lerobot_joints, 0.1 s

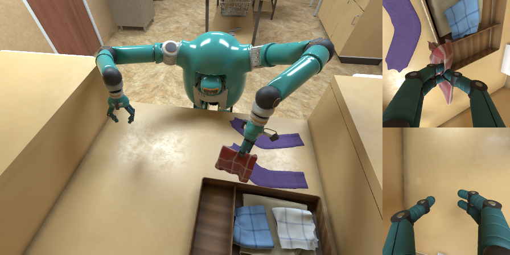R joints 81 87 -48 106 93 -101 -71, 460 -373 185, 9 -10 -99, -34 93 -12, 43, tips 0 -31 146, 12 30 147, -12 30 147. L joints 133 66 -111 89 -63 62 22, 584 191 238, 30 -16 -94, 89 -32 34, 0, tips 0 4 142, 12 -7 145, -12 -7 145. Torso joints 458. Base. Camera 1010 120 878, -62 -17 -77, -22 98 -5
{"right_j1.pos": 80.8, "right_j2.pos": 86.6, "right_j3.pos": -48.2, "right_j4.pos": 106.0, "right_j5.pos": 93.5, "right_j6.pos": -100.7, "right_j7.pos": -70.6, "right_grip.pos": 34, "right_thumb_x.pos": 0.0, "right_thumb_y.pos": -30.6, "right_thumb_z.pos": 145.9, "right_index_x.pos": 11.5, "right_index_y.pos": 29.8, "right_index_z.pos": 146.8, "right_middle_x.pos": -11.5, "right_middle_y.pos": 30.1, "right_middle_z.pos": 147.1, "left_j1.pos": 133.2, "left_j2.pos": 66.2, "left_j3.pos": -110.6, "left_j4.pos": 88.8, "left_j5.pos": -63.1, "left_j6.pos": 62.4, "left_j7.pos": 21.6, "left_grip.pos": 0, "left_thumb_x.pos": 0.0, "left_thumb_y.pos": 3.6, "left_thumb_z.pos": 141.6, "left_index_x.pos": 11.5, "left_index_y.pos": -7.0, "left_index_z.pos": 144.9, "left_middle_x.pos": -11.5, "left_middle_y.pos": -7.0, "left_middle_z.pos": 144.9, "t1.pos": 458.5, "forward.pos": 0.0, "left.pos": 0.0, "turn_left.pos": 0.0}

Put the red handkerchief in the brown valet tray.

{"right_j1.pos": 80.8, "right_j2.pos": 86.6, "right_j3.pos": -48.2, "right_j4.pos": 105.9, "right_j5.pos": 93.5, "right_j6.pos": -100.7, "right_j7.pos": -70.6, "right_grip.pos": 35, "right_thumb_x.pos": 0.0, "right_thumb_y.pos": -30.3, "right_thumb_z.pos": 145.9, "right_index_x.pos": 11.5, "right_index_y.pos": 30.0, "right_index_z.pos": 146.8, "right_middle_x.pos": -11.5, "right_middle_y.pos": 30.3, "right_middle_z.pos": 147.0, "left_j1.pos": 130.9, "left_j2.pos": 68.5, "left_j3.pos": -110.2, "left_j4.pos": 85.0, "left_j5.pos": -61.8, "left_j6.pos": 61.8, "left_j7.pos": 21.3, "left_grip.pos": 0, "left_thumb_x.pos": 0.0, "left_thumb_y.pos": -10.4, "left_thumb_z.pos": 133.6, "left_index_x.pos": 11.5, "left_index_y.pos": 6.6, "left_index_z.pos": 138.5, "left_middle_x.pos": -11.5, "left_middle_y.pos": 6.3, "left_middle_z.pos": 138.5, "t1.pos": 458.5, "forward.pos": -0.1, "left.pos": 0.0, "turn_left.pos": 0.0}
